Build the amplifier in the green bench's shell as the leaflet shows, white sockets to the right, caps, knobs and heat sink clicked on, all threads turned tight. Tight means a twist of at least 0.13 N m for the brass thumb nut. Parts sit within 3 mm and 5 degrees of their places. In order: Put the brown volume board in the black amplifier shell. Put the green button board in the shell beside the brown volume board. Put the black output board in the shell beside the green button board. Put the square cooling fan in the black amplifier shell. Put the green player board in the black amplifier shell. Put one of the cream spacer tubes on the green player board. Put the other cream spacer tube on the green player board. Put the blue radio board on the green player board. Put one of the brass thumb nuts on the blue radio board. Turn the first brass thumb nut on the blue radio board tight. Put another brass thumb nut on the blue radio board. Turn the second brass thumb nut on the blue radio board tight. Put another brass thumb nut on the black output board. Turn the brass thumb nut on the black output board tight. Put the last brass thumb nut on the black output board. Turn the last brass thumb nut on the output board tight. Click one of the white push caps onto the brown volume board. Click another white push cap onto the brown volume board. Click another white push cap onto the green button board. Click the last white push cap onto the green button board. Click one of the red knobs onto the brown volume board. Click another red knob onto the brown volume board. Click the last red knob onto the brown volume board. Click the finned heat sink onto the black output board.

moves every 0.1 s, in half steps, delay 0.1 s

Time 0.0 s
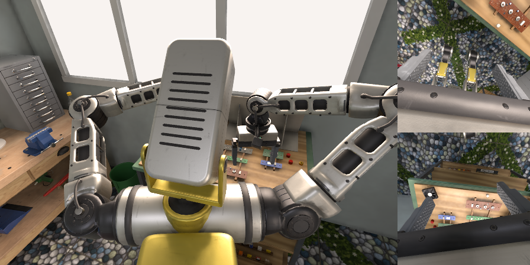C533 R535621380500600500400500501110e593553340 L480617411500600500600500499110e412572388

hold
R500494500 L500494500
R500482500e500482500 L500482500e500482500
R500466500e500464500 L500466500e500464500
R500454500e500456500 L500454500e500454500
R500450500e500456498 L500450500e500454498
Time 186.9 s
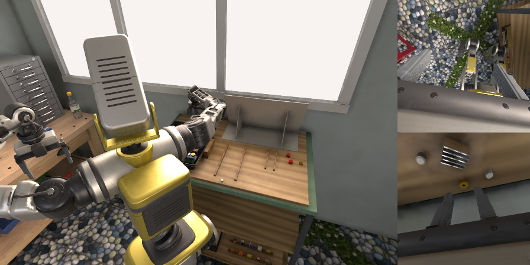C533 R493676564515591538407500536038e512623476 L362625387500600500580500560110e328590327

R505536515
R507536516
R506532513
R502526511
R501514506
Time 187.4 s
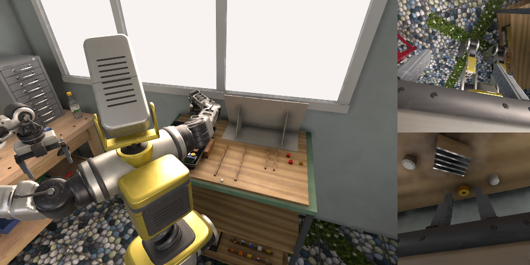C533 R494684567515591538407500536038e505625478 L362625387500600500580500560110e328590327

hold
hold
R500500500
R500500500500500500475
hold
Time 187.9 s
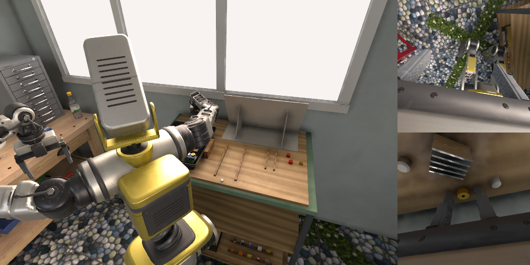C533 R494686568515591538407500536038e503626478 L362625387500600500580500560110e328590327

hold
hold
R500498500
R497480493
R493460484
R492446474
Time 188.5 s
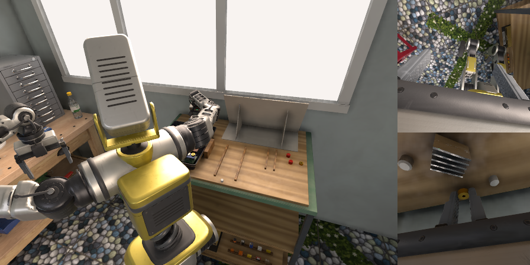C533 R494683567515591538407500536019e505625478 L362625388500600500580500560110e328590327

R488440467
R475444459
R460454448
R448470436
R442484429
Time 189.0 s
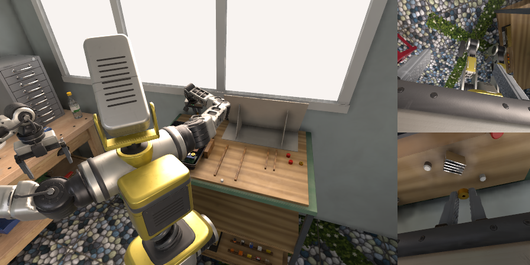C533 R486669556515591539407500536019e517621475 L362625387500600500580500560110e328590327

R434494425
R430498423
R429502422
R429504422
R432512425
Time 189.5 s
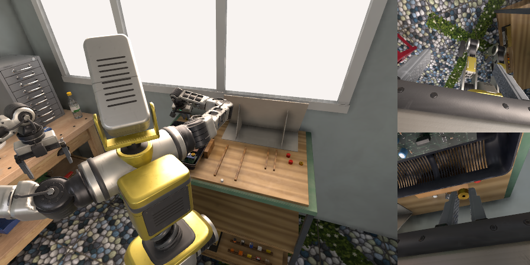C533 R469668536515591539407500536019e520621473 L362625387500600500580500560110e328590327

R441520435
R463532459
R485538483
R496526497
hold
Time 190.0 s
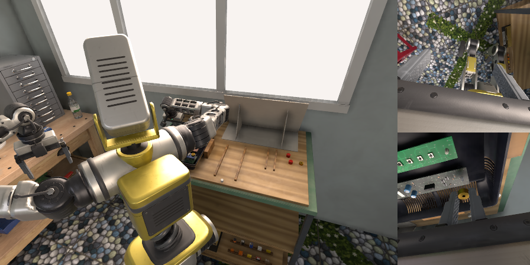C533 R458675524515591538407501536019e516625474 L362625387500600500580500560110e328590327

R500500500
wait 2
R498504498
R496508497
R498516498
R500520500
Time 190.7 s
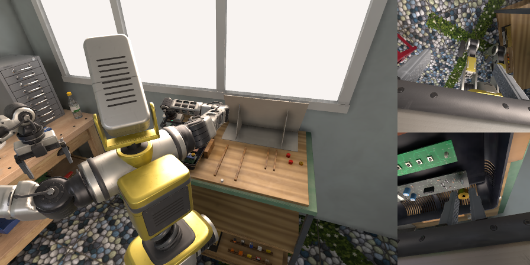C533 R458676524515591538407500536019e516626474 L362625387500600500580500560110e328590327

R500522500
R500520500
R500512500
R500506500
hold
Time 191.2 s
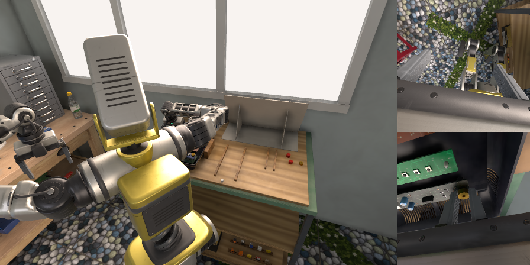C533 R458681524515591538407500536019e515627474 L362625387500600500580500560110e328590327

hold
R500502502500500500510
R500502502500500500508
hold
hold
R500500498495490503500
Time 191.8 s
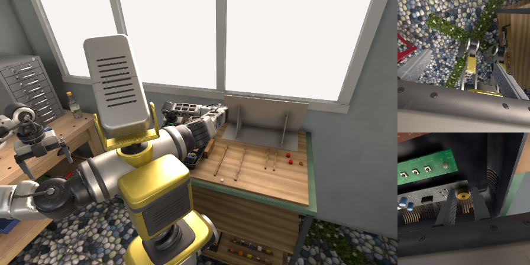C533 R458681524515591538407500536027e515627474 L362625387500600500580500560110e328590327

R500500498487472504500
R500500500477452504500
R498500500469432503500
R500502500464422500500
R500502498464420496500
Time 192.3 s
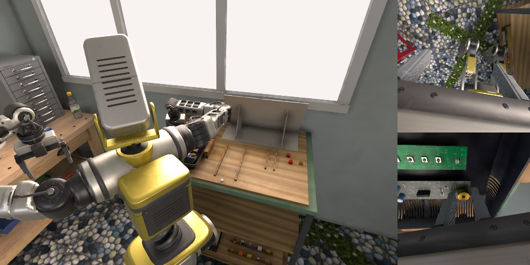C533 R458681523502597526400501503027e519625473 L362625387500600500580500560110e328590327

R498500498469428492500
R498500498477446492500
R498500500487466494486
R500502500494486497500
hold
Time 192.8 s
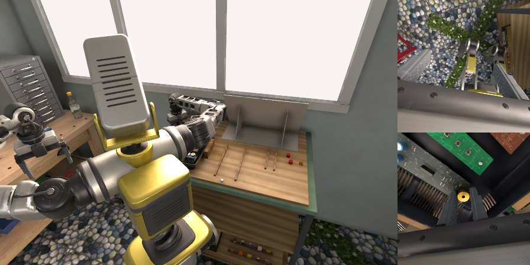C533 R457681523499600500414500450019e512625476 L362625387500600500580500560110e328590327

hold
R500500500500504500500
R500502500500512500500
R500502500500536500500
R500502500500574500500
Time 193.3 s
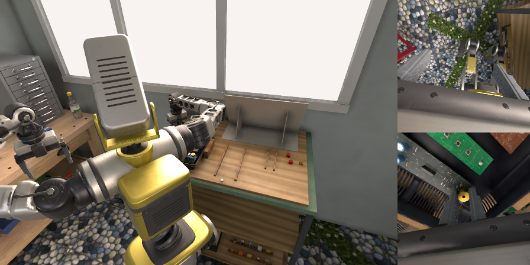C533 R457681523500600500411500455019e512625476 L362625387500600500580500560110e328590327

R500502500500600500500
R500500500500610500500
R500500500500610500500
R500500500500610500500
R500500500498610500500
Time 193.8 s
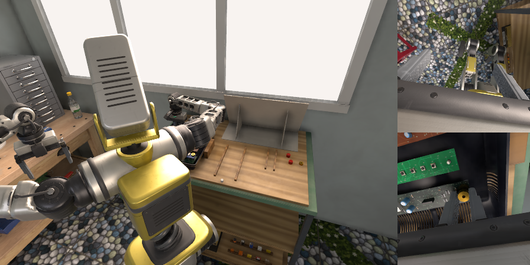C533 R457681523500600500411500545019e512626476 L362625387500600500580500560110e328590327

R500500500498610500500
R500500500500610500500
R500500500500610500500
R500500500500610500500
R500500500500610500500
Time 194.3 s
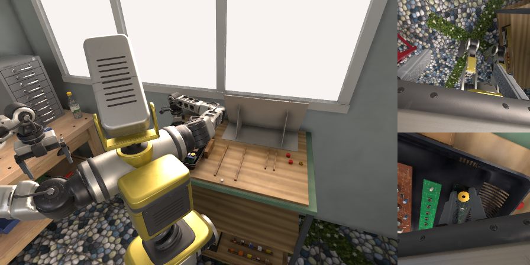C533 R457681523500600500492500600019e511627475 L362625387500600500580500560110e328590327

R500500500500610500500
R500500500500610500500
R500500500500610500500
R500500500500610500500
R500500500500610500500
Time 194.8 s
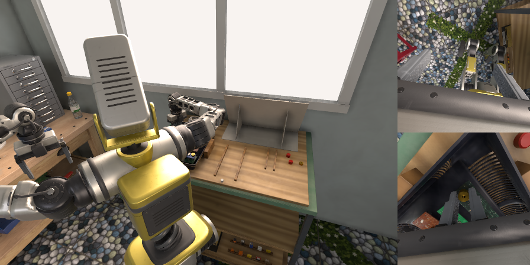C533 R457682523500600500581500559019e511629475 L362625387500600500580500560110e328590327

R500500500500610500500
R500500500500610500500
R500500500500610500500
R500500500500610500500
R500500500500610500500
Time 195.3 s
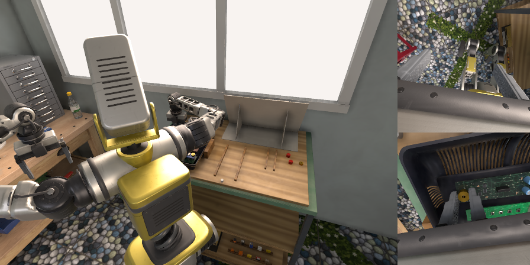C533 R457682523500600500592500461019e510631474 L362625387500600500580500560110e328590327

R500500500500610500500
R500500500500610500500
R500500500500610502500
R500500500500610502500e495516495
R500500500500590500500
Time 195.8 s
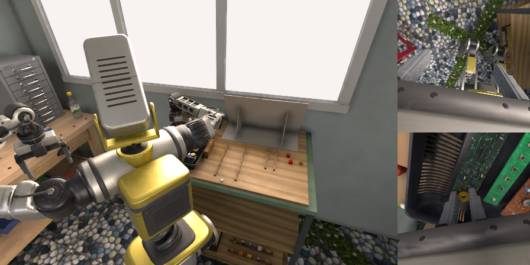C533 R457682523500600500515500401019e510633474 L362625387500600500580500560110e328590327

R500500500500558500500
R500500500500530500500
R500500500500512500500
hold
hold
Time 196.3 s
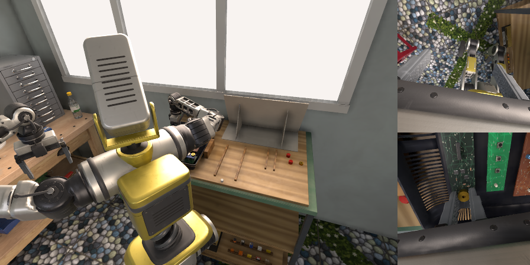C533 R457682523500600500476500403019e509636473 L362625387500600500580500560110e328590327

R500500500500500500510
R500500500500500500508
R500500500500498500500
R500500500500492500500
R500500500500478500500
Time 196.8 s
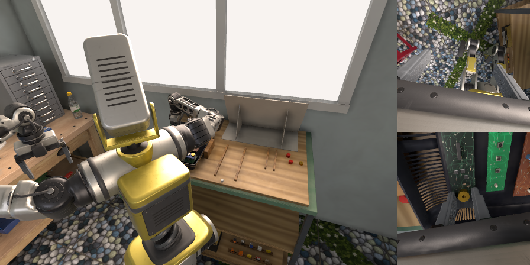C533 R457682523500600500477500403027e509636473 L362625387500600500580500560110e328590327

R500500500500444500500
R500500500500410500500
R500498500500394500500
R500500500500390500500
R500500500500390500500
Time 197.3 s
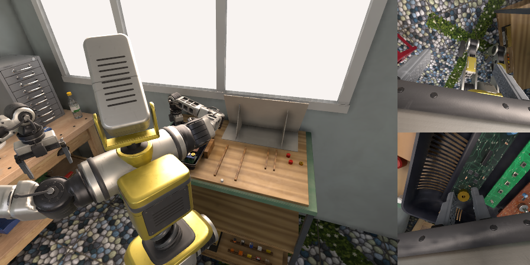C533 R457681523500600500545500410027e509634474 L362625387500600500580500560110e328590327

R500500500500390500500
R500500500500390500500
R500500500500390500500
R500500500500390500500
R500500500500390500500
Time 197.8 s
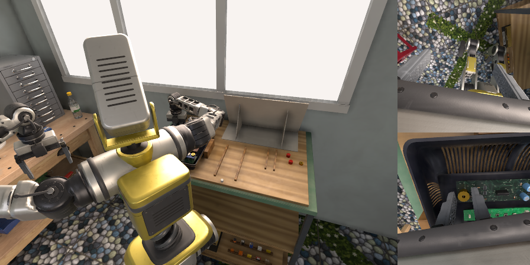C533 R457682523500600499600500492027e510631474 L362625387500600500580500560110e328590327

R500500500500392500500
R500500500500392502500
R500500500500390502500
R500500500502390500500
R500500500502390500500
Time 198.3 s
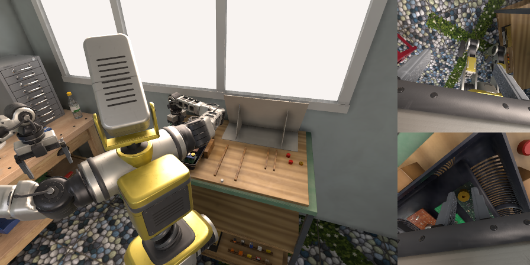C533 R458682523500600500559500581027e511629475 L362625387500600500580500560110e328590327

R500500500500390500500
R500500500500390500500
R500500500500390500500
R500498500500390500500
R500500500500390500500
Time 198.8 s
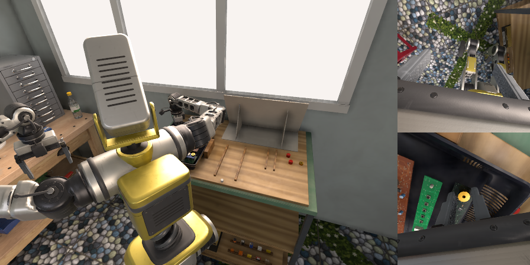C533 R457682523500600500462500592027e512627475 L362625387500600500580500560110e328590327

R500500500500390500500
R500500500500390500500
R500500500500390500500
R500500500500390500500
R500500500500392500500
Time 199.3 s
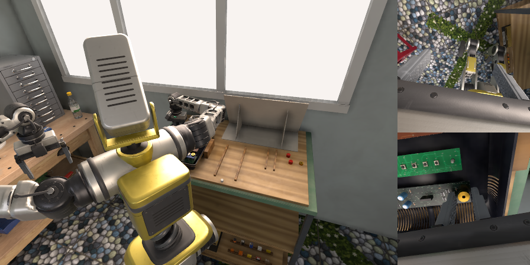C533 R457682523500600500401500515027e512626476 L362625387500600500580500560110e328590327

R500500500500396500500
R500500500500424500500
R500500500500456500486
R500500500500480500500
hold
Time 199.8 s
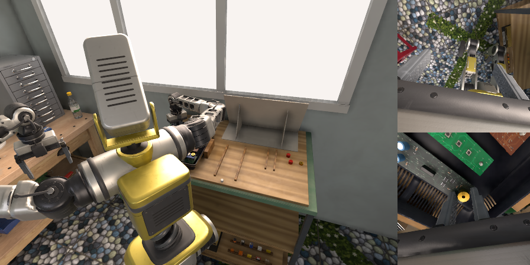C533 R457682523500600499414499449019e512625476 L362625387500600500580500560110e328590327

hold
R500500500500502500500
R500500500500508500500
R500500500500522500500
R500500500500556500500
R500500500500590500500
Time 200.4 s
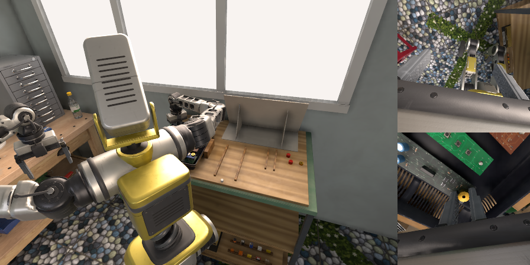C533 R457682523500600500411499455019e512625476 L362625387500600500580500560110e328590327

R500500500500606500500
R500500500500610500500
R500500500500610500500
R500500500500610500500
R500500500500610500500
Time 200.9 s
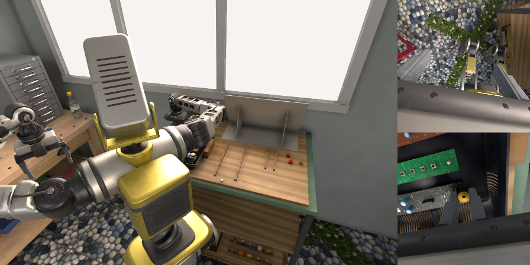C533 R457682523500600500411500545019e512626475 L362625387500600500580500560110e328590327

R500500500500610500500
R500500500498610500500
R500500500498610500500
R500500500500610500500
R500500500500610500500
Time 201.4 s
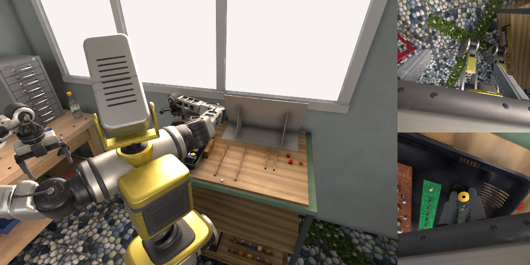C533 R457682523500600500492500600019e511628475 L362625387500600500580500560110e328590327

R500500500500610500500
R500500500500610500500
R500500500500610500500
R500500500500610500500
R500500500500610500500
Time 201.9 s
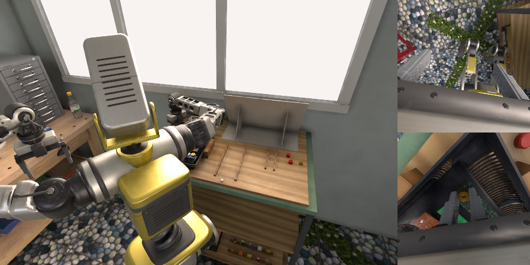C533 R457682523500600500581500559019e511629475 L362625387500600500580500560110e328590327

R500500500500610500500
R500500500500610500500
R500500500500610500500
R500498500500610500500
R500498500500610500500
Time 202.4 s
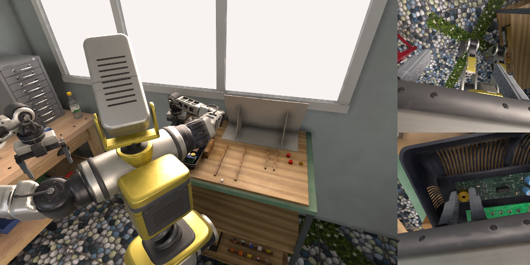C533 R457682523500600500592500461019e510631474 L362625387500600500580500560110e328590327

R500498500500610500500
R500498500500610500500
R500498500500610500500
R500498500500604500500
R500498500500576500500
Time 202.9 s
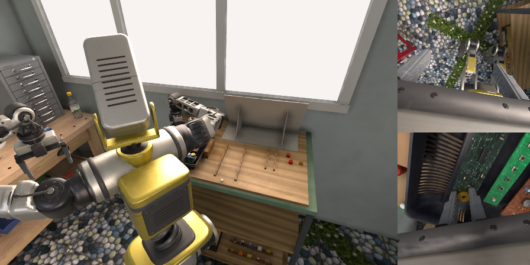C533 R458682523500600500515500401019e509634474 L362625387500600500580500560110e328590327

R500498500500544500500
R500498500500520500500
hold
hold
hold
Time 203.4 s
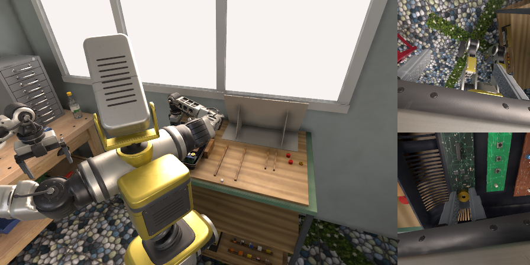C533 R458682523500600500476500403019e509635473 L362625388500600500580500560110e328590327

hold
hold
R500496500
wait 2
R500498500500500502510
R500498500500500502508
R500498500500500500500
hold
R498500500500496500500
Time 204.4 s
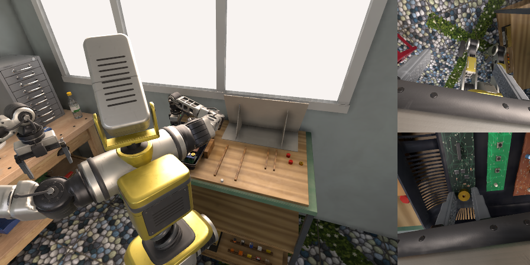C533 R458681523500600500476500403027e509635473 L362625387500600500580500560110e328590327

R500500500500488500500
R500500498500462500500
R500500498500424500500
R500500500500400500500
R500500502500392500500
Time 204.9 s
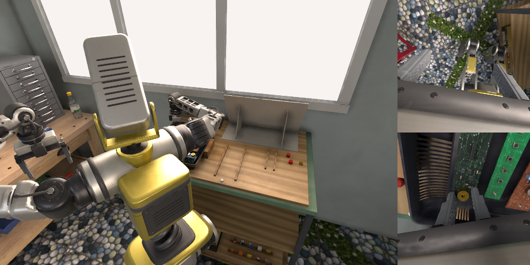C533 R457681523500600500516500401027e510634474 L362625387500600500580500560110e328590327

R500500500500390500500
R502500500500390500500
R500500500502390500500
R500500500500390500500
R500500500500390500500
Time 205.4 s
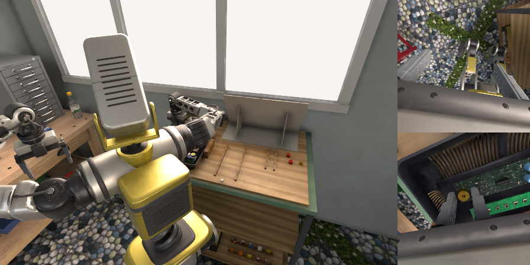C533 R457681523500600500592500462027e510631474 L362625387500600500580500560110e328590327

R500500500500390500500
R500500500500390500500
R500500500500390500500
R500500500500392500500
R500500500500390500500
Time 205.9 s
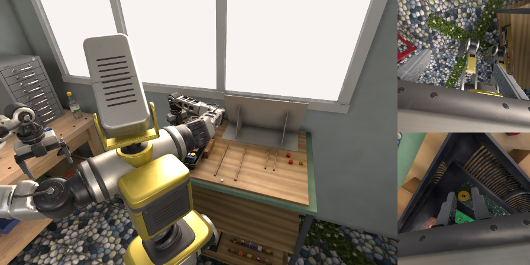C533 R457681523500600499581500559027e511629475 L362625387500600500580500560110e328590327

R500500500500390500500
R500500500500390502500
R500500500500390502500
R500500500500390500500
R500500500500390500500
